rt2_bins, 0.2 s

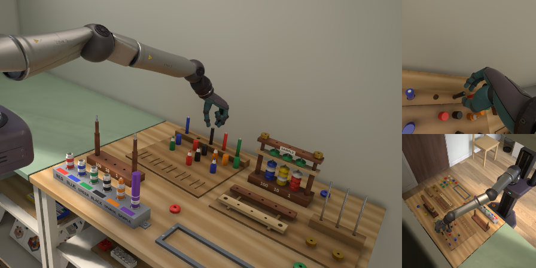R 838 -68 119, 0 0 -100, 89 -47 0, 23, tips 15 28 124, 24 65 126, 6 66 126, -10 40 66, -21 39 60. Base. Camera -161 -701 616, 75 51 -42, 60 -79 11

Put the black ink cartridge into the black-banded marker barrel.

0 129 128 118 126 127 126 222 128 128 127 128 126 127 128 127 127 128 128 128 128 128 128 128 128 128
